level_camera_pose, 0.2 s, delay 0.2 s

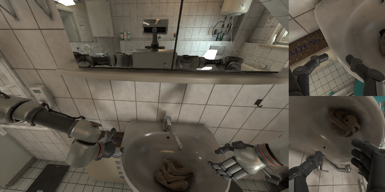R 306 454 211, -42 86 31, -60 0 -80, 61, tips 0 -40 145, 23 38 147, 0 39 147, -23 38 147. L -145 534 319, 29 77 56, 81 11 -58, 36, tips 0 28 145, 23 -102 129, 0 -26 147, -23 -103 129. Base. Head 4 33. Camera 1452, 0 54 84, 100 0 0
R577613303458586531440500420061t500500500i500500500m500500500r500500500 L464633330529577556581511442036t500500500i500500500m500500500r500500500 B500500500 E500500

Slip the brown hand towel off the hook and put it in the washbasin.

done
